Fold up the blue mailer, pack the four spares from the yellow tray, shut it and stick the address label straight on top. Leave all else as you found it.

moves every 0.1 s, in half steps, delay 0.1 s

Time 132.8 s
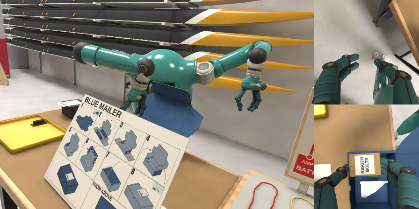C517 R483582464477595522569500573065t500455646i512537647m488537646e432521480 L607563478500600500402500479035t500527646i512474646m488474647e640496544

R532562497501500502500
R509578498500500500500
R502582501
R500568500
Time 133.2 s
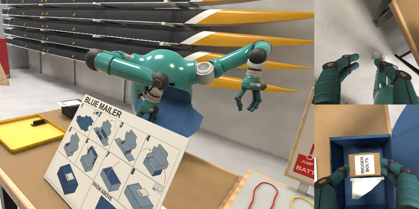C517 R489596463475594524569500572065t500455646i512537647m488537646e437530478 L607563478500600500402500479035t500527646i512474646m488474647e640497545

R500546500t500511499i500491499m500491499
R500524500t500504500i500497500m500497500
R500510500t500499500i500501500m500501500
Rt500498500i500502500m500502500
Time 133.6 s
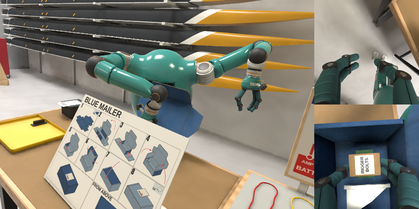C517 R489605463475594524569500572065t500454646i512537647m488537646e437534478 L607563478500600500402500479035t500527646i512474646m488474647e640497545

R500500500t500497500i500503500m500503500
Rt500496500i500504500m500505500
Rt500494500i500510500m500512500
Rt500497500m500513500
